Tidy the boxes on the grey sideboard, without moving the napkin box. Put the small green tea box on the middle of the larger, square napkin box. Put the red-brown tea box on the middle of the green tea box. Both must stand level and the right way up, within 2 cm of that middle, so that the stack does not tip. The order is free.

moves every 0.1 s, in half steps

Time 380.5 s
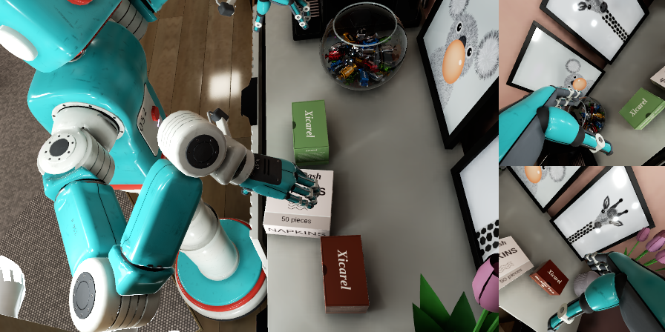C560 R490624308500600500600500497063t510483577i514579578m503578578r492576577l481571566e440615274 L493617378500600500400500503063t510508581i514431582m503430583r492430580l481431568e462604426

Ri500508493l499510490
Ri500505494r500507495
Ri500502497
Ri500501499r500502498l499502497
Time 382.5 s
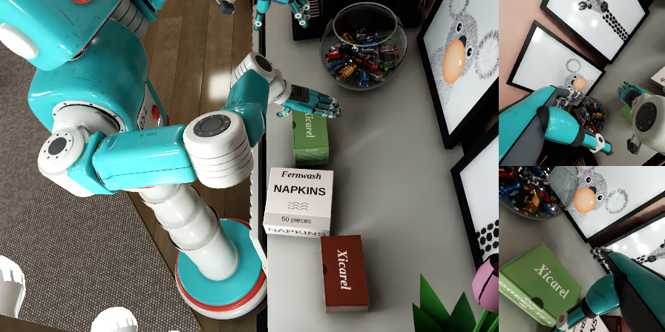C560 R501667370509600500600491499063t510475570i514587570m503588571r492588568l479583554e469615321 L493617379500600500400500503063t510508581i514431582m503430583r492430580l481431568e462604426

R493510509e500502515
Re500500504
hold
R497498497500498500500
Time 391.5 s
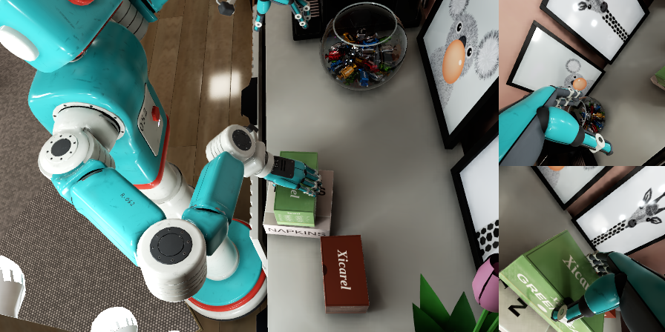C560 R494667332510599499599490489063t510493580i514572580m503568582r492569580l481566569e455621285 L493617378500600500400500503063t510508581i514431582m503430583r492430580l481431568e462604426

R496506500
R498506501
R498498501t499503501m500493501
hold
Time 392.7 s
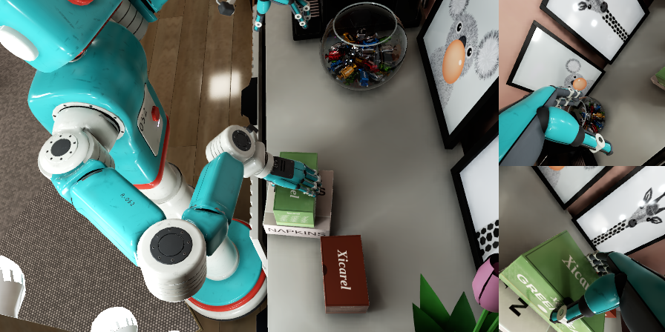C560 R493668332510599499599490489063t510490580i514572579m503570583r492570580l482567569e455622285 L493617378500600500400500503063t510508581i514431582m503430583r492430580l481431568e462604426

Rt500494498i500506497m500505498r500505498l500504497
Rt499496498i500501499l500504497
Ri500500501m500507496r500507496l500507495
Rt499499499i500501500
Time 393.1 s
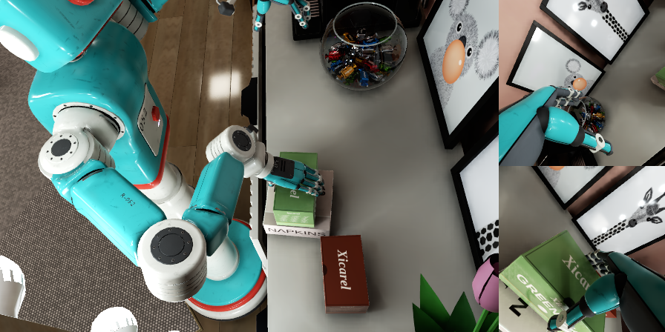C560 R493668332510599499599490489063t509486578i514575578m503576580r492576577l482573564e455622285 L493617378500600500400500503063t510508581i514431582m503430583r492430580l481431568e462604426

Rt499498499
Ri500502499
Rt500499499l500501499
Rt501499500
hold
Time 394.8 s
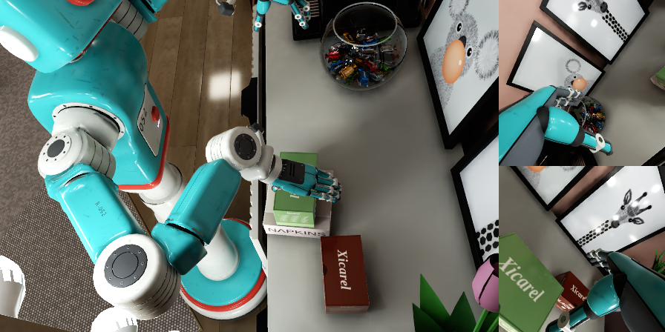C560 R498652321510599499599490489063t510481575i514581575m503581576r492582573l481579559e447615278 L493617378500600500400500503063t510508581i514431582m503430583r492430580l481431568e462604426

R507498482
hold
R499500498
hold
R496498502
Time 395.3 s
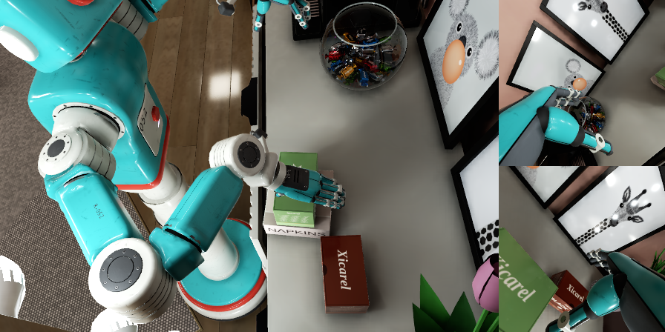C560 R499652319510599499599490489063t510481575i514581575m503581576r492582573l481579559e446615277 L493617378500600500400500503063t510508581i514431582m503430583r492430580l481431568e462604426

R496498502
R503506497501498502500
R513524485502496506500e500498500
R523542468503492507500e498488501
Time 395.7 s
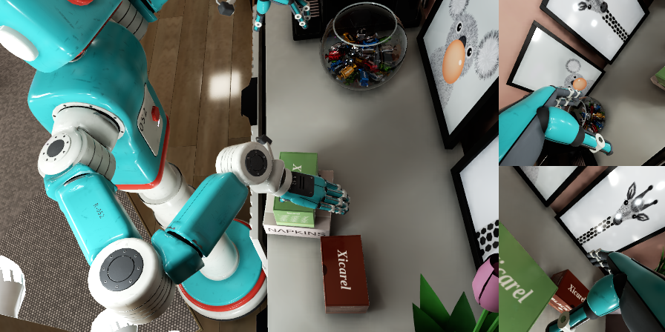C560 R501656317507600500599493492063t510481575i514581575m503581576r492582573l481579559e446615277 L493617378500600500400500503063t510508581i514431582m503430583r492430580l481431568e462604426

R532550449502490506500e497492499
R535552430503490501500e495492498
R529546420500492496500e495492498
R520532421497494493500e495494498
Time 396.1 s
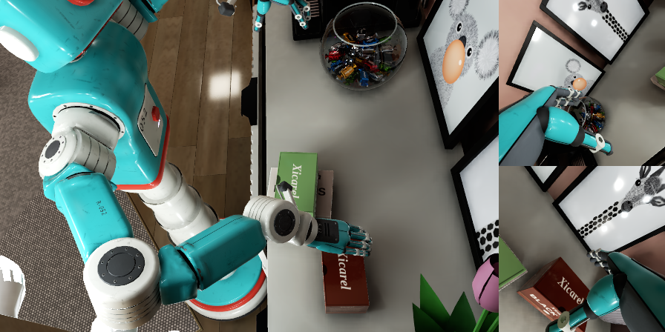C560 R509666301508600501600492498063t510481575i514581575m503581576r492582573l481579559e444613276 L493617378500600500400500503063t510508581i514431582m503430583r492430580l481431568e462604426

R513520440497496493500e500498500
R505508467498498494500e503496503
Re506498504
hold
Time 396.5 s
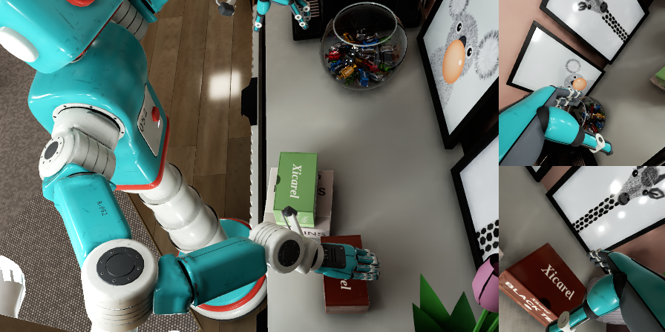C560 R510668295511599500599489500063t510481575i514581575m503581576r492582573l481579559e443613276 L493617378500600500400500503063t510508581i514431582m503430583r492430580l481431568e462604426

hold
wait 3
R495498504
hold
hold
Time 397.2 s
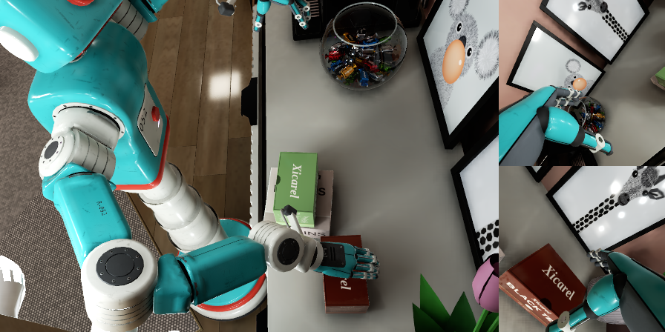C560 R510668295510599500599490500063t510481575i514581575m503581576r492582573l481579559e443613276 L493617378500600500400500503063t510508581i514431582m503430583r492430580l481431568e462604426

R495510504
R495522504
R495532504e510524502
R496538502e509532500
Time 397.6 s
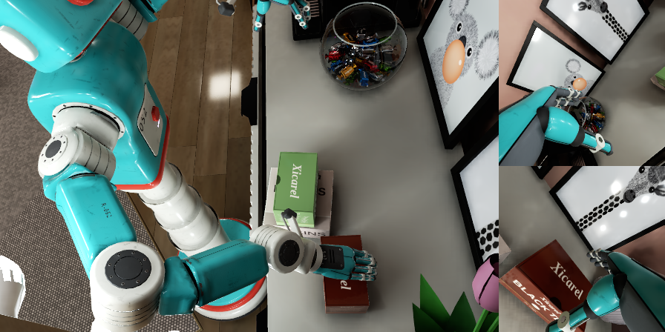C560 R510672295510599500599490500063t510481575i514581575m503581576r492582573l481579559e444615276 L493617378500600500400500503063t510508581i514431582m503430583r492430580l481431568e462604426

R496536502e508532503 Le502504499
R496530502e509530505
R496520502e506520504
R496514502e503514503
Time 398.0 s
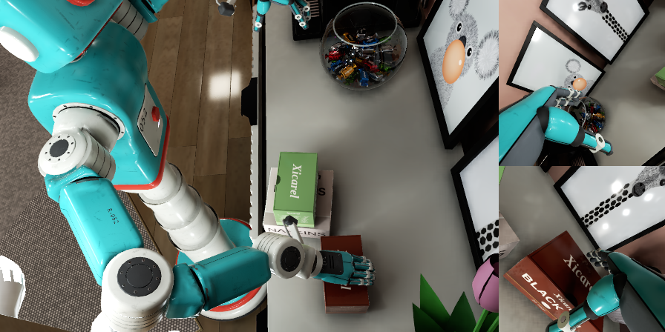C560 R510679295510599500599490500063t510481575i514581575m503581576r492582573l481579559e444621276 L493617378500600500400500503063t510508581i514431582m503430583r492430580l481431568e462604426

hold
hold
hold
Rt500504503i500494504m500495504r500495503l501496504
Rt500505503m500495503
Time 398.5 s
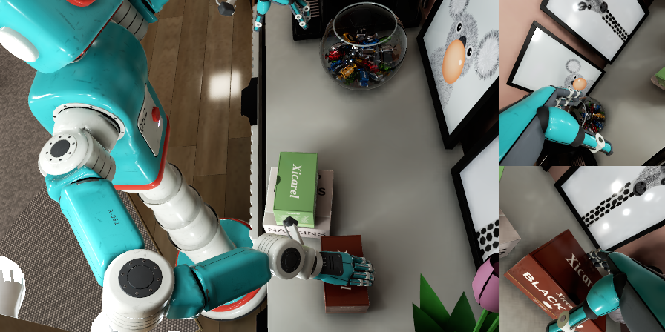C560 R510680295510599500599490500063t510482576i514579577m503579578r492579575l481577561e444622276 L493617378500600500400500503063t510508581i514431582m503430583r492430580l481431568e462604426

Ri500494504m500494504r500495503
Rt500503501i500498501m500494503r500496503l500496503
R497500503m500494503r500496503l500496503
Rt500502501m500494503r500496503l500495504
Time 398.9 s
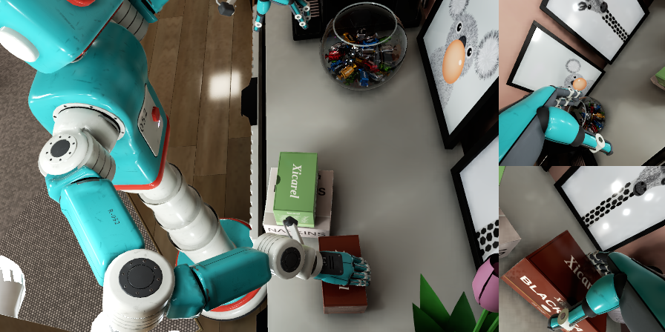C560 R510680295511599500599489500063t510486578i514576579m503572582r492574578l482572565e444622276 L493617378500600500400500503063t510508581i514431582m503430583r492430580l481431568e462604426

Rt500496498m500495502r500494502l500496503
Rm500494501r500494501l500495503
Rm500494500r500494501l500496503
R496498502r500494500
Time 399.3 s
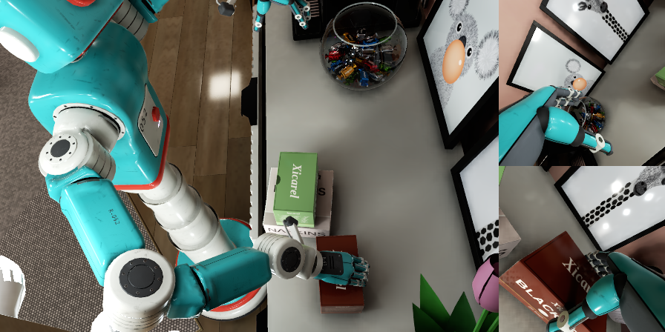C560 R510680295510599500599490500063t510483576i514576579m503567583r492568580l482567568e444622276 L493617378500600500400500503063t510508581i514431582m503430583r492430580l481431568e462604426

Rt500505502i500497501m500501500r500498500
Rt500510504i500494502m500500501
hold
Rm500499500
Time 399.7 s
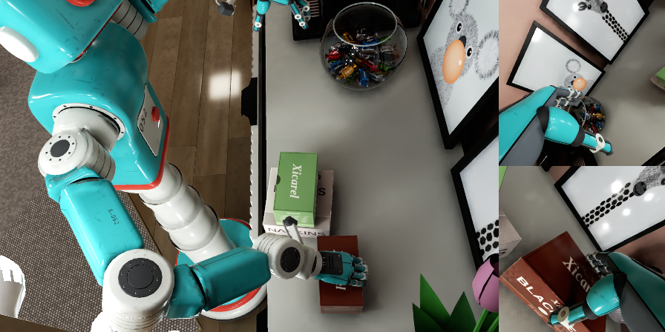C560 R510680295511599500599489500063t511488579i514571580m503568583r491568580l482566569e444622276 L493617378500600500400500503063t510508581i514431582m503430583r492430580l481431568e462604426

Rm500498500r500497501
Rm500497500
Rr501496501
R496494502t498502500
R496484502
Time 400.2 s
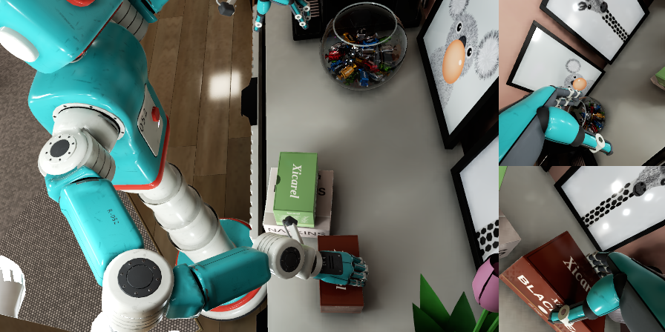C560 R510679295510599500599490500063t512490579i514571580m502568583r492568580l482566569e444622276 L493617378500600500400500503063t510508581i514431582m503430583r492430580l481431568e462604426

R497468503
R497448503
R496428502t498502501
R496414502
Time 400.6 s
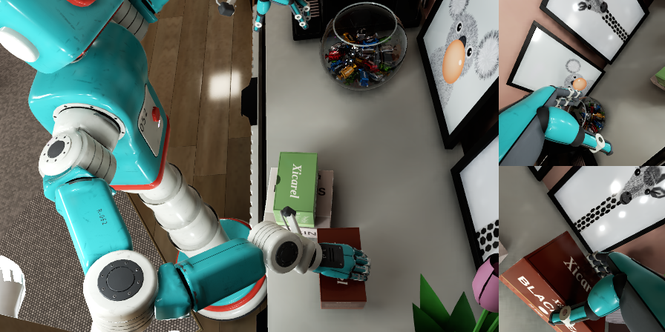C560 R510667295510599500599490499063t511488579i514571580m502568583r492568580l482566569e441618274 L493617378500600500400500503063t510508581i514431582m503430583r492430580l481431568e462604426

R497404503
R498400505500502500500r500497501
R492404517500504500500
R483410531500506500500t500505502
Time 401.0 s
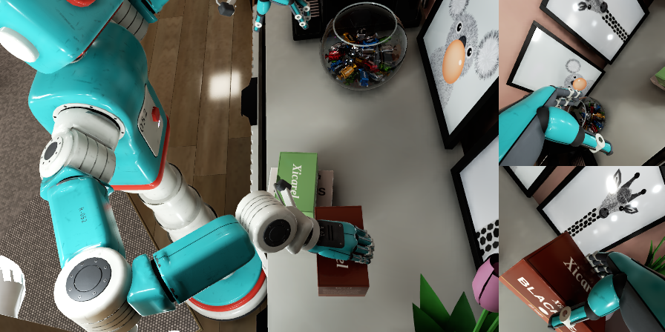C560 R509650296510599500599490498063t510487578i514571580m502568583r492568580l482566569e438612274 L493617378500600500400500503063t510508581i514431582m503430583r492430580l481431568e462604426

R475426552500506500500r500498500e507462512
R466448572500506500500
R460470585498506501500
R458486590500506500500
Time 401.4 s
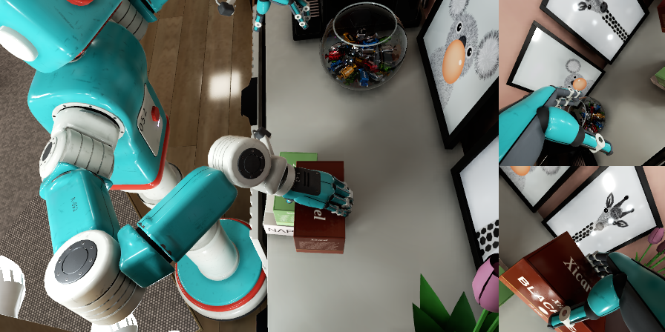C560 R502638312510599499599490493063t511487578i514571580m502568583r491568580l482565569e440605276 L493617378500600500400500503063t510508581i514431582m503430583r492430580l481431568e462604426

R458500588500504500500r501497501
R460512585500504500500t500505502l499501500
R466522572500504500500
R473532553r500498500
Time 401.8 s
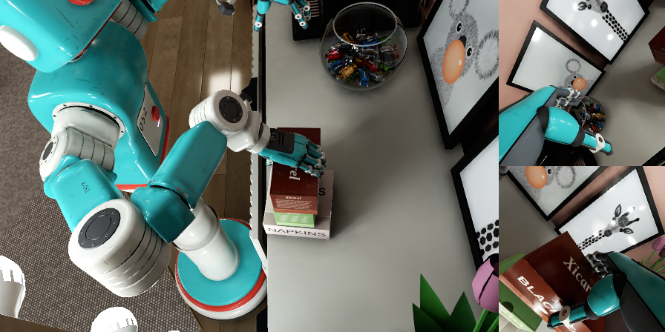C560 R495640327510599498599490490063t511487578i514571580m502568583r492568580l481566569e447601283 L493617378500600500400500503063t510508581i514431582m503430583r492430580l481431568e462604426

R482532534
R488526518
R492516508r500497501
R496508502
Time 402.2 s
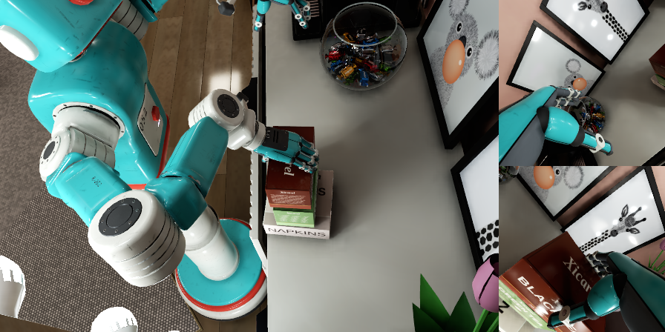C560 R493646332510599499599490490063t511487578i514571580m502568583r491568580l481566569e451602286 L493617378500600500400500503063t510508581i514431582m503430583r492430580l481431568e462604426

hold
R498498501r500498500
Rl501500500
R498500501
R498504501t499505502
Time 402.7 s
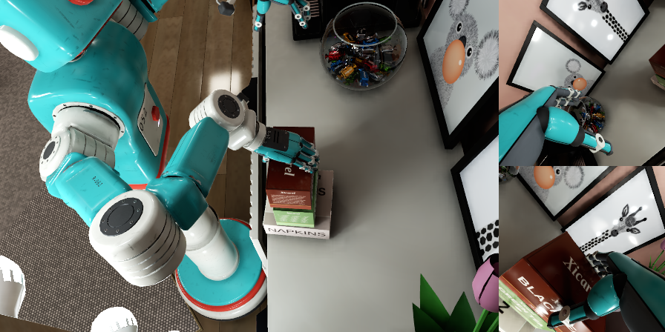C560 R493647332510599499599490490063t511487578i514571580m502568583r491568580l482567569e451602286 L493617378500600500400500503063t510508581i514431582m503430583r492430580l481431568e462604426

R500506500m501497500r501497501
R500508500
R500508500
R498508501t500505502r500498500
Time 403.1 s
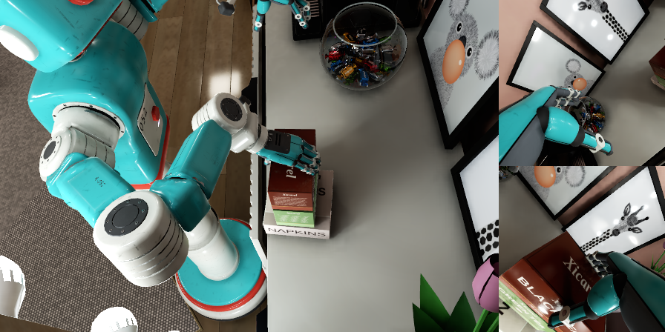C560 R493648332510599499599490490063t511487578i514571580m503568583r492568580l482567569e452603286 L493617378500600500400500503063t510508581i514431582m503430583r492430580l481431568e462604426

R498506501
R498504501
R498504501m500497500r500497501
R496506500
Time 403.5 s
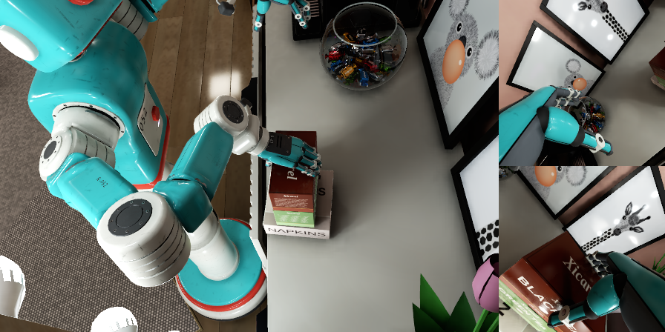C560 R494650332510599499599490490063t511488579i514571580m503568583r492569580l482567569e453604286 L493617378500600500400500503063t510508581i514431582m503430583r492430580l481431568e462604426

R496506500t500504501
R496506502
R498498501
hold
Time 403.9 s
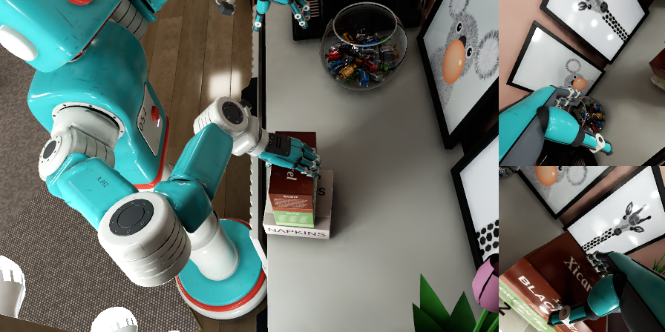C560 R493650332510599499599490490063t511488578i514571580m503569583r492569580l482567569e453604286 L493617378500600500400500503063t510508581i514431582m503430583r492430580l481431568e462604426

hold
Rm500496501r500498500
hold
Rt498503502
Rt501502501m500497501
Rt500501500i500499500m500499500r500499500
Rt499500499i500501499m500501499r500501500l500501500
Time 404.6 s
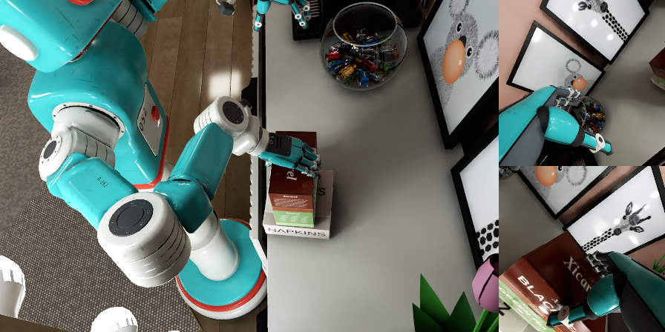C560 R494650332510599499599490490063t512488578i514571580m503569583r492569580l482567569e453604286 L493617378500600500400500503063t510508581i514431582m503430583r492430580l481431568e462604426

Rt499497498i500504498m500504498r500504499l500502499
Rt500497498i500505498m500504498r500504499l500503498
hold
Rt501501501
Rt500500501i500503498m500509495r500510494l499511491
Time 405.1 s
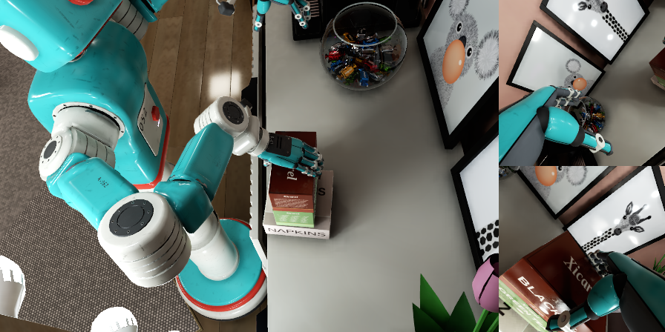C560 R494650332510599499599490490063t511485576i514575578m503573581r491573579l482568568e453604286 L493617378500600500400500503063t510508581i514431582m503430583r492430580l481431568e462604426

Rt499499500i500503498
Rt499497499i500504498
Rt499497498r500502498
Rt499497498i500502499
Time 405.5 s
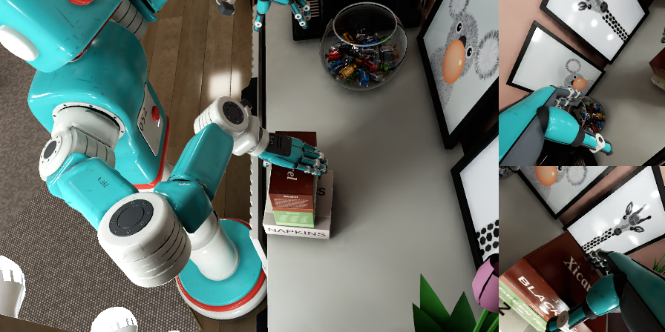C560 R494650332510599499599490490063t511483577i514580576m503581576r491582573l481577561e453604286 L493617378500600500400500503063t510508581i514431582m503430583r492430580l481431568e462604426

Ri500501499
hold
Rt500499499
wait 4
R497500499
hold
